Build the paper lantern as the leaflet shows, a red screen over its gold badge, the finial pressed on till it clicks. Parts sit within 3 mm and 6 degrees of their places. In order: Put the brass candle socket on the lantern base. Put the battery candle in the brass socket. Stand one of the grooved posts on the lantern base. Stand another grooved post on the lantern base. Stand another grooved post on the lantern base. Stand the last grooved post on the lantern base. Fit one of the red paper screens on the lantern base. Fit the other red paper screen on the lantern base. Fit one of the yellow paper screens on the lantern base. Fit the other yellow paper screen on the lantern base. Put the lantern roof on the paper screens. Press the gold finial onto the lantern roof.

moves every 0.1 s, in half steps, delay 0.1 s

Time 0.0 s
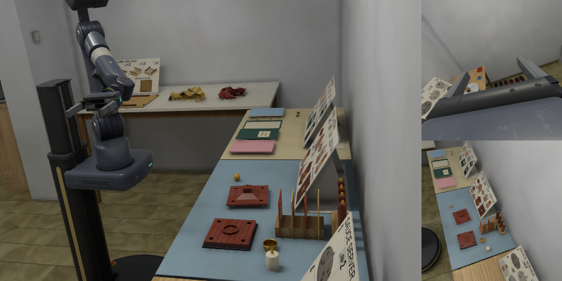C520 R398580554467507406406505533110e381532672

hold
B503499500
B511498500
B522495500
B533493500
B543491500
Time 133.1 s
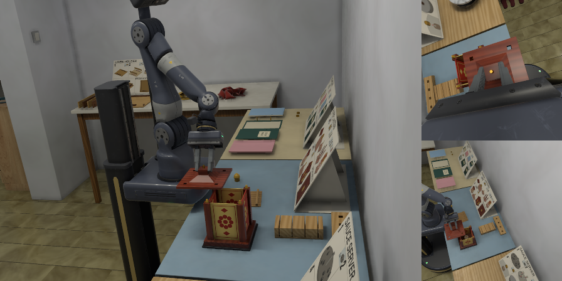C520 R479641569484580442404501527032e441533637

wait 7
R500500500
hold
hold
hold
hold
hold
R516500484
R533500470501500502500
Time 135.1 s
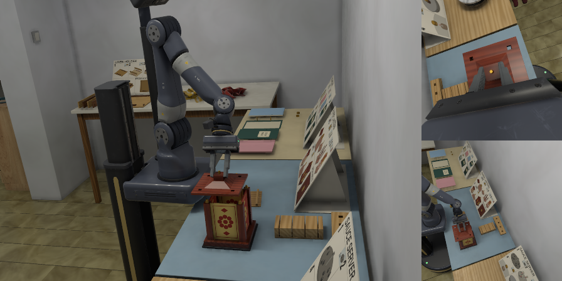C520 R493642556483580443404500527032e456532626

R514522485
R502514496
hold
hold
hold
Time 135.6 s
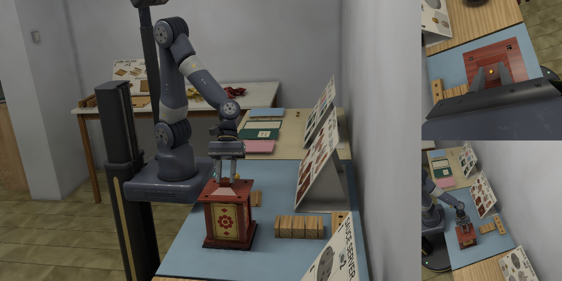C520 R496646553484581443404500527032e463533620

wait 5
R498502501
R498506501
R500508500
R500510500
R500510500
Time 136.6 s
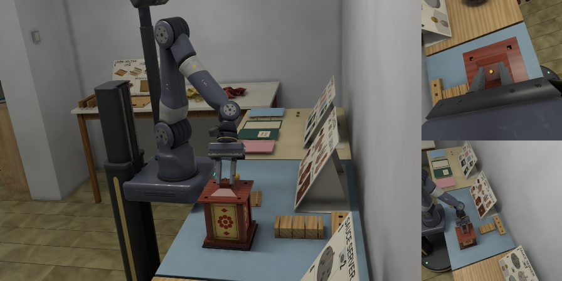C520 R495647553484581443404500527032e464533619

R500508500
R500510500
R500510500
R500498500
hold
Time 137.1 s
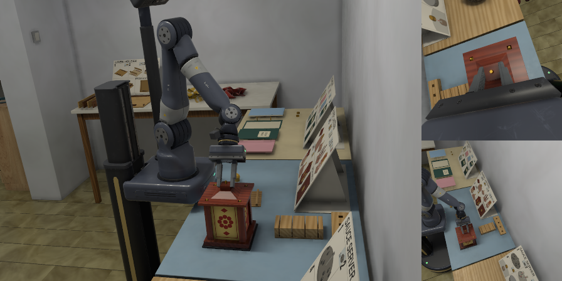C520 R496649553484581443404499527032e466534618

hold
hold
hold
hold
R500500500500500500515
hold
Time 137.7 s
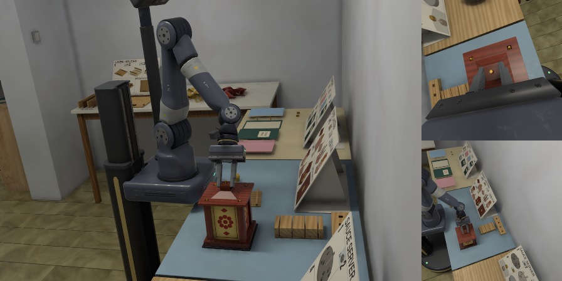C520 R496649553484581443404500527032e466534618

hold
hold
hold
hold
R497478499
R499458506
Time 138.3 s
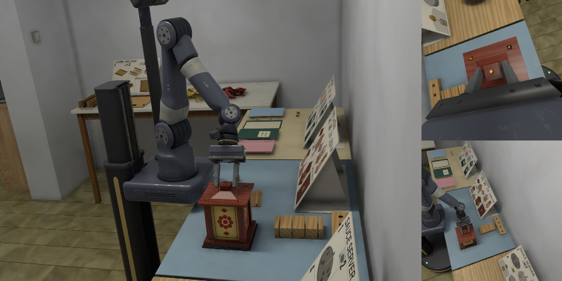C520 R496648553484581443404500527047e466534618

R507462539
R517478574498498501500
R520498596
R521516605501496502500
R519528606
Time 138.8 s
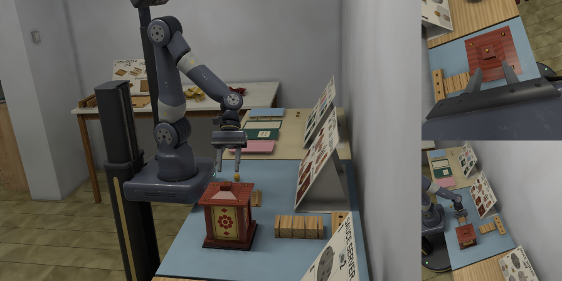C520 R499642569484580442403500525047e457532626

R518534607503494501500
R517536605502492499500
R517538605502492499500
R514540605501492502500
R514540605501492502500
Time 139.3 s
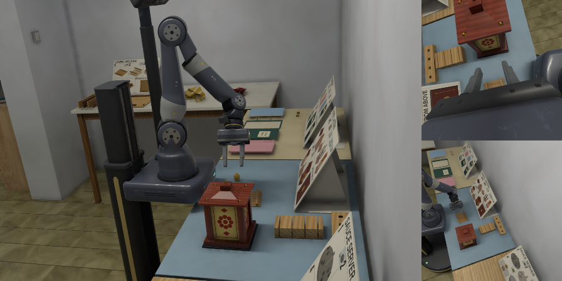C520 R504651598488580441402499519047e464533629

R513542603503492501500
R510542602503492501500
R510544602502492499500
R508544604502492499500
R507544602503492501500
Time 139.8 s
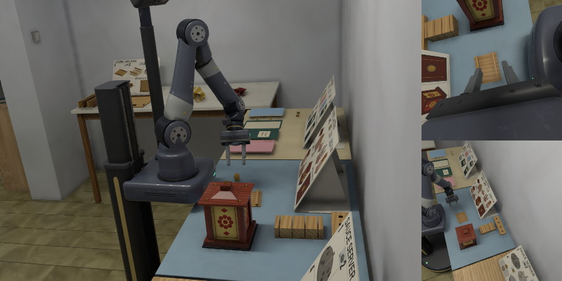C520 R507662625493579439401499511047e480537643

R506546600503492501500
R504548601502492499500
R502548601502492499500
R501542589503494501500
R501536575503494501500
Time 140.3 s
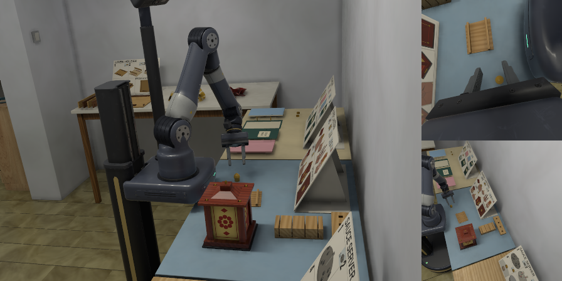C520 R509674653498579439400500503047e488547664

R499528554502496499500
R499518534502496499500
R500508514
R499502503
hold
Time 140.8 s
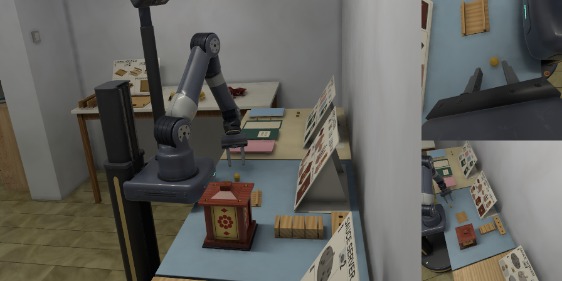C520 R509679663500580440400500500047e489554675

hold
R499500498
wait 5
R501498497
hold
hold
hold
R496502483
R494506467
R495524465
R496542469
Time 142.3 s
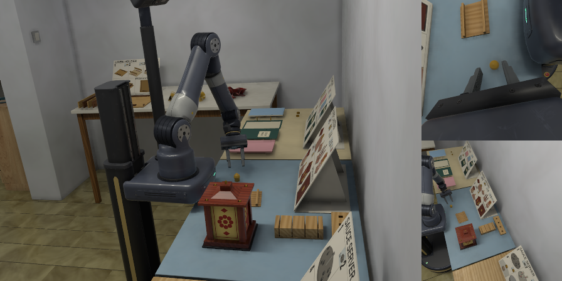C520 R509680660500580440400500499047e490553674

R497546482
R497538492
R499530498
R499522498
R499512498
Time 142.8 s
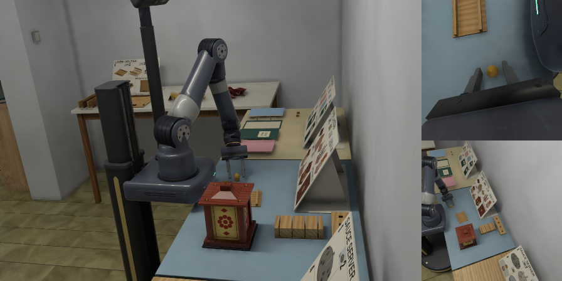C520 R508690656500580440400500499047e496561678

hold
hold
hold
R499498498500500500460
R499498498500500500460
R499500498502500499460
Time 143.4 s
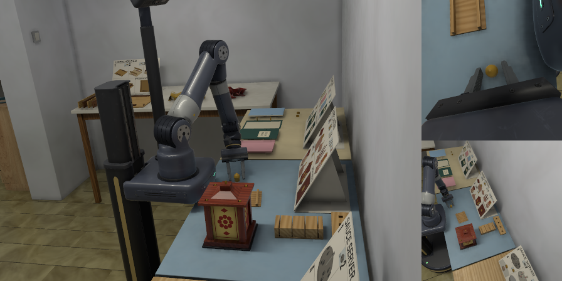C520 R508692656500580440400500499040e497562679

R500500500502500499464
hold
hold
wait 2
R506482491498504501500
R511462480498508501500
